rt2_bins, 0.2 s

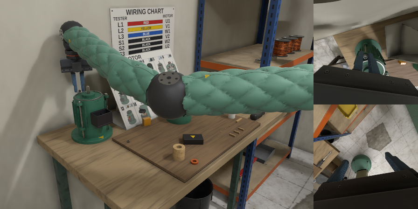R 686 -276 1133, 0 0 -100, 0 -100 0, 110. L 691 975 974, 0 0 -100, 2 -100 0, 15. Base. Camera -301 958 1296, 89 -27 -38, -29 -96 0

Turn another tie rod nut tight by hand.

0 128 128 128 128 128 128 0 127 130 128 128 129 212 219 128 128 128
